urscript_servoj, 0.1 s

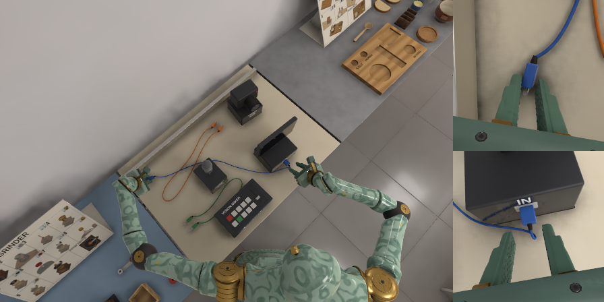R joints 79 35 -71 116 -153 81 14, 551 -41 928, 52 43 -74, 65 -76 2, 33. L joints 51 79 -39 63 -106 82 -107, 496 644 863, 36 -13 -92, -82 -52 -25, 18. Torso joints 244. Base. Camera 198 209 2129, 33 5 -94, 3 -100 -4
servoj([1.3873, 0.6144, -1.2437, 2.0271, -2.6739, 1.4129, 0.2517]) # right
rq_move(179) # right
servoj([0.8972, 1.3828, -0.6893, 1.0949, -1.8474, 1.4390, -1.8711]) # left
rq_move(214) # left
set_torso([0.244])
set_base([0.000, 0.000, 0.0000])

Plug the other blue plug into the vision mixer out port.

servoj([1.3872, 0.6137, -1.2439, 2.0252, -2.6733, 1.4121, 0.2510]) # right
servoj([0.9611, 1.3406, -0.7121, 1.0263, -1.9050, 1.5263, -1.9220]) # left
set_base([0.000, 0.000, 0.0002])
